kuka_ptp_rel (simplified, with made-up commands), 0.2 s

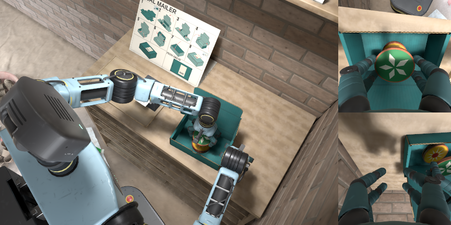R joints 17 21 -21 105 23 -87 -82, 530 -172 953, 41 13 -90, -31 95 0, 33, tips 19 -25 131, 19 25 131, -19 25 131, -19 -25 131. L joints 61 1 -78 57 60 -83 -14, 508 -17 900, 0 1 -100, -36 93 1, 71, tips 19 43 131, 19 -43 131, -19 -43 131, -19 43 131. Torso joints 814. Base. Camera 117 -311 1989, 28 38 -88, 79 -61 -1

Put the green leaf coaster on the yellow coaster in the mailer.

R: GRIP(33.8)
L: PTP_REL {A1 -1.81, A2 -2.26, A3 -0.68, A4 -5.51, A5 -0.99, A6 3.47, A7 -2.16}
L: GRIP(55.5)
